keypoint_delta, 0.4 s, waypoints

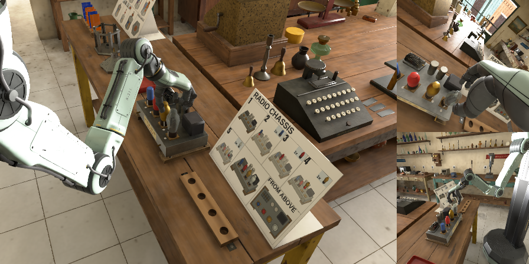R -36 672 906, -1 100 1, 91 0 42, 58, tips 20 18 148, 31 94 150, 8 94 150, -13 50 72. Base. Camera 1683, 5 65 76, 100 -7 0

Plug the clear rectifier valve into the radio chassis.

R466444484495500496503501500t500498500i500502500m500502500r500499507 B500500500
